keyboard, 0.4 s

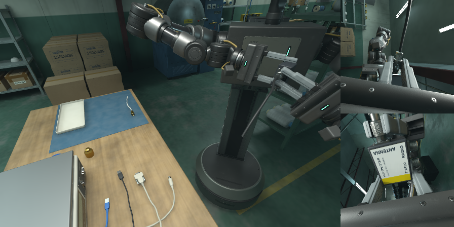R 322 172 437, 76 7 -64, -12 99 -4, 55. L 268 158 371, -75 -41 53, 36 -91 -19, 17. Camera 513, -2 57 82, 100 3 0

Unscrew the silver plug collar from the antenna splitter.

R> x10 L> a1 r3 w1 k27 q4 l31 x17
